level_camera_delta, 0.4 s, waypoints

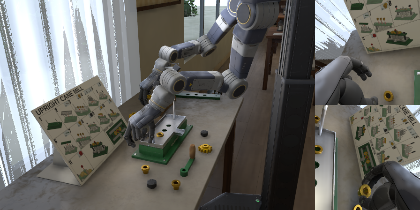R -47 492 1241, 0 100 0, -84 0 -54, 21, tips 14 30 124, 24 66 125, 6 66 125, -10 43 56, -22 42 51. L -72 491 886, 0 100 0, 96 0 27, 44, tips 15 -17 124, 24 -76 125, 7 -76 125, -10 -40 66, -21 -40 60. Base. Camera 622, -1 37 93, 100 3 0

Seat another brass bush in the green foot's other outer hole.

R559517439500486500485t502518494i499490497m500491497r500499500l500500500 L500500500501499499499t500500500i500500500m500500500r500500500l499500499 B500500500
